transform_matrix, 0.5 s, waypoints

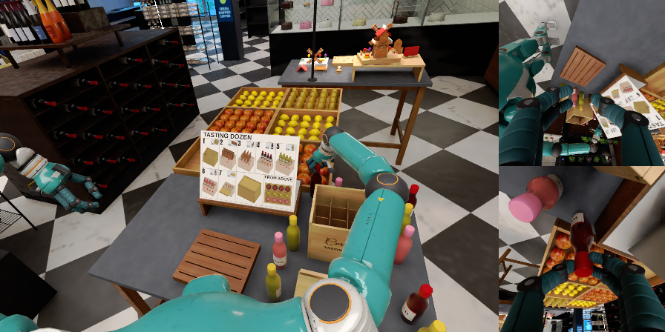R 672 -430 215, 44 4 -90, -10 99 0, 17, tips 0 -17 144, 12 18 146, -12 17 146. L 435 316 427, 1 -49 -87, 100 1 1, 26, tips 0 22 146, 12 -21 147, -12 -21 147. Base. Camera -132 -125 902, 79 -2 -61, -11 -99 -11
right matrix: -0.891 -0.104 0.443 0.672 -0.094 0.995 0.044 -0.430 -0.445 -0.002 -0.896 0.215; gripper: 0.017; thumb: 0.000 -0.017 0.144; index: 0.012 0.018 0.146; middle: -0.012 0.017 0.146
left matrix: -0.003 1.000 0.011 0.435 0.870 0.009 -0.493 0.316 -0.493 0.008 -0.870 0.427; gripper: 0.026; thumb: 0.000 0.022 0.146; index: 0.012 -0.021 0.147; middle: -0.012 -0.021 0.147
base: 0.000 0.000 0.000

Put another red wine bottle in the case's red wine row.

right matrix: -0.892 -0.104 0.440 0.667 -0.095 0.995 0.044 -0.431 -0.442 -0.003 -0.897 0.236; gripper: 0.002; thumb: 0.000 0.007 0.132; index: 0.012 -0.003 0.138; middle: -0.012 -0.002 0.138
left matrix: -0.004 1.000 0.010 0.435 0.870 0.009 -0.493 0.316 -0.493 0.007 -0.870 0.427
